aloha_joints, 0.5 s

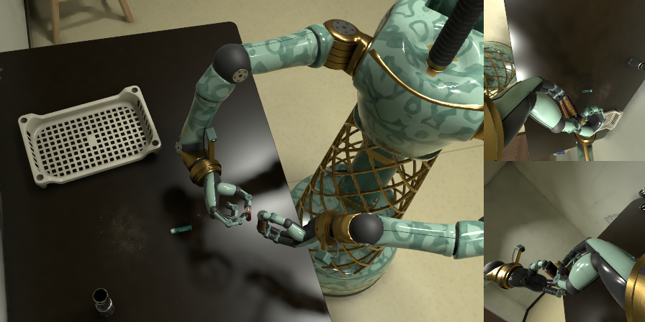R joints 108 36 -1 84 -97 85 115, 430 -167 147, -13 99 7, 99 13 -2, 0, tips 15 30 90, 15 48 92, 5 37 53. L joints 96 14 76 86 113 31 -21, 429 -133 141, 15 -99 -8, 2 -8 100, 49, tips 13 -9 104, 17 -70 105, 3 -70 105. Torso joints 552. Camera 872 -25 1172, -45 -18 -87, -51 86 9
[1.676, 0.249, 1.332, 1.507, 1.965, 0.544, -0.361, 0.60, 0.013, -0.009, 0.104, 0.017, -0.070, 0.105, 0.003, -0.070, 0.105, 1.886, 0.627, -0.014, 1.458, -1.697, 1.490, 2.009, 0.01, 0.015, 0.030, 0.090, 0.015, 0.048, 0.092, 0.005, 0.037, 0.053, 0.552]

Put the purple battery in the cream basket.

[1.676, 0.249, 1.331, 1.507, 1.964, 0.543, -0.359, 0.42, 0.015, -0.041, 0.097, 0.017, -0.048, 0.101, 0.003, -0.058, 0.102, 1.898, 0.671, -0.085, 1.362, -1.741, 1.524, 2.079, 0.00, 0.015, 0.035, 0.088, 0.016, 0.041, 0.088, 0.005, 0.037, 0.053, 0.552]
